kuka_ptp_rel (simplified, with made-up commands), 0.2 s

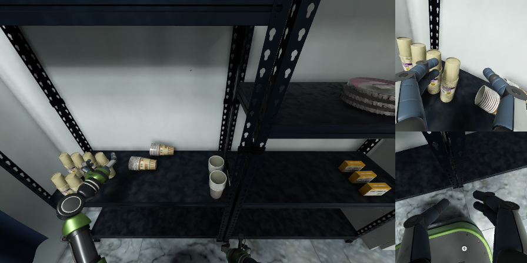R joints -3 -41 126 40 -53 76, 332 -172 432, 52 -12 -84, -18 -98 3, 44, tips 0 -31 145, 12 30 146, -12 31 146. L joints 37 -1 121 68 -60 48, 591 450 741, 91 39 -15, 41 -90 13, 83, tips 0 51 146, 12 -49 147, -12 -49 147. Torso joints 258. Base. Head 0 38. Camera 117 0 1277, 79 0 -62, 0 -100 0

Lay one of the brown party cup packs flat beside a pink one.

R: GRIP(44.4)
L: PTP_REL {A1 -2.61, A2 -0.30, A3 1.57, A4 -5.57, A5 2.46, A6 11.18}
L: GRIP(85.6)
